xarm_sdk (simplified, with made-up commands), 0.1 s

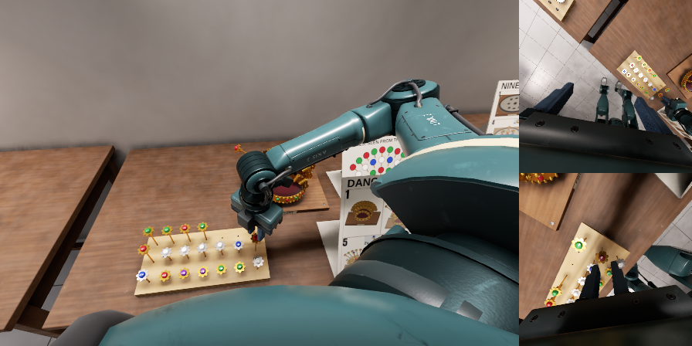R 322 -200 148, -1 2 -100, -96 -27 0, 21. L 450 201 484, 0 0 -100, 0 -100 0, 110. Base. Head -36 46. Camera 95 -47 639, 57 -41 -72, -58 -81 0
right.set_servo_cartesian([321.5, -199.9, 148.3, 179.8, 1.2, -74.2])
right.set_gripper_position(159)
left.set_servo_cartesian([449.7, 201.2, 484.4, 180.0, -0.1, 0.0])
left.set_gripper_position(850)
base.move(0.0, 0.0, 0.0)
head.move(-35.7, 45.7)

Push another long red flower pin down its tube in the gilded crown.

right.set_servo_cartesian([325.6, -202.8, 143.3, 179.8, 1.2, -74.2])
head.move(-35.5, 45.6)
